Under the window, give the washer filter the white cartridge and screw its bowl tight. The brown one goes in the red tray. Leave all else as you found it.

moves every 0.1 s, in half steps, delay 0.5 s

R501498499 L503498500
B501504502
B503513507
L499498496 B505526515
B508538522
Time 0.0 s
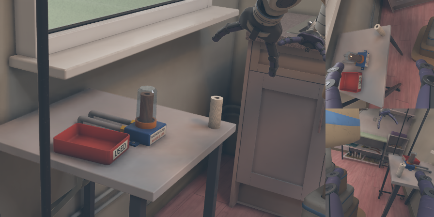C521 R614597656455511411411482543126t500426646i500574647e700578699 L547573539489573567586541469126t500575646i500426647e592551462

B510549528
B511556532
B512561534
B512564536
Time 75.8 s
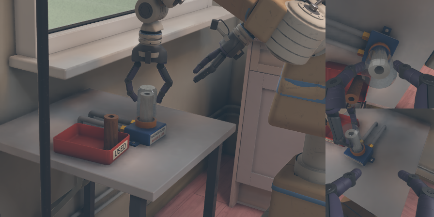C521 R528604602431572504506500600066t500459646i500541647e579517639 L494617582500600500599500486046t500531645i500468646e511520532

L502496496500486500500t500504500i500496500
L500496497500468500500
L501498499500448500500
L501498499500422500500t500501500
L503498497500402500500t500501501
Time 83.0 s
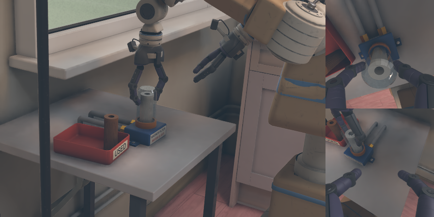C521 R528604602431572504506500600066t500459646i500541647e579517639 L494617582500600500582500557045t500530645i500469646e509524532

hold
Lt500465485i500550474
Lt500487497i500520495
L502494496501508501500t500501500i500499500
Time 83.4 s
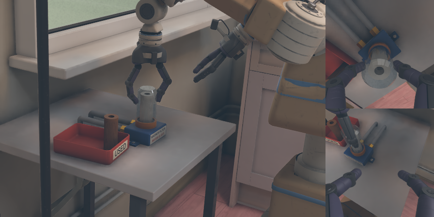C521 R528604602431572504506500600066t500459646i500541647e579517639 L494617582500600500594500534046t500531645i500468646e509524532

L502490496t500503500i500497500
L502482496500508500500t500504500i500496500
L501468499t500516500i500484500
L501450499t500528499i500476500
L503438497503500500500t500520500i500481500
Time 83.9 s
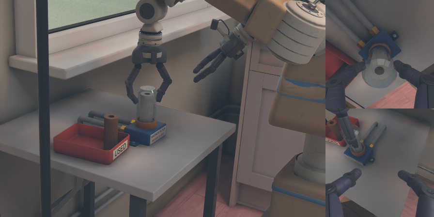C521 R528604602431572504506500600066t500459646i500541647e579517639 L494617582500600500594500533049t500533645i500467646e509524532

L505438493511500506500t500508500
L508446488519500513500
L513454481526498517500
L519462473531498520500
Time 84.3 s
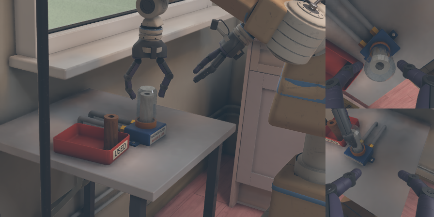C521 R528604602431572504506500600066t500459646i500541647e579517639 L493609582499600500595500530091t500555646i500448647e510520531

L525470465531500520500
L531476459530500522500
L534480457530500522500
L534482457531500520500
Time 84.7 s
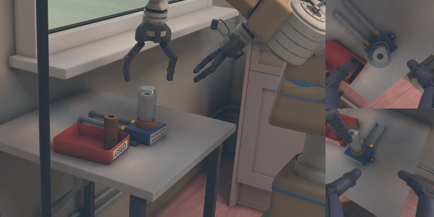C521 R528604602431572504506500600066t500459646i500541647e579517639 L495599580491599512595505531099t500558646i500443647e507510519

L529484461526500517500
L522488470519500513500
L514494485511500506500
hold
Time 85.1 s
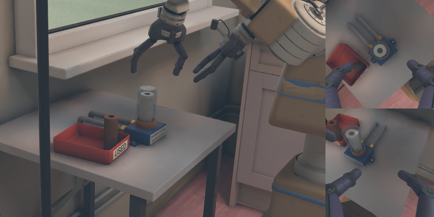C521 R528604602431572504506500600066t500459646i500541647e579517639 L500594573475591534593513533099t500558646i500443647e504505503

hold
hold
hold
hold
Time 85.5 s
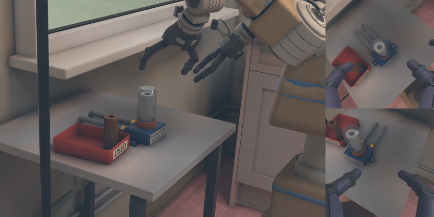C521 R527604602431572504506500600066t500459646i500541647e579517639 L504592567467582547592516536099t500558646i500443647e503503497

hold
L503498500499500501500
hold
hold
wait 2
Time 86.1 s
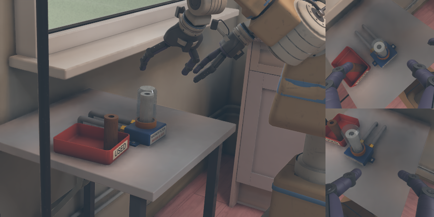C521 R527604602431572504506500600066t500459646i500541647e579517639 L504592567467582547592516536099t500558646i500443647e503503497

hold
hold
hold
hold
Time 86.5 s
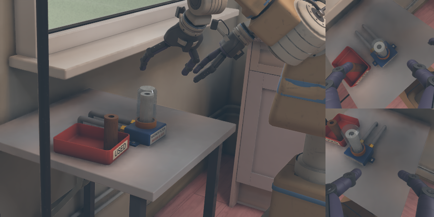C521 R527604602431572504506500600066t500459646i500541647e579517639 L504592567467582547592517536099t500558646i500443647e504503498

hold
hold
hold
hold
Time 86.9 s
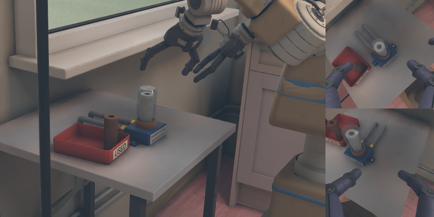C521 R527604602431572504506500600066t500459646i500541647e579517639 L504592567467582547592517536099t500558646i500443647e504503498

hold
hold
hold
hold
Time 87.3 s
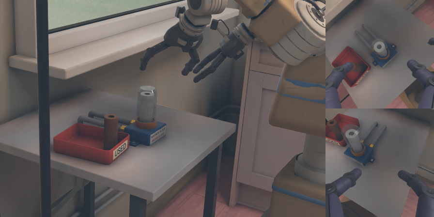C521 R527604602431572504506500600066t500459646i500541647e579517639 L504592567467582547592517536099t500558646i500443647e504503498

done
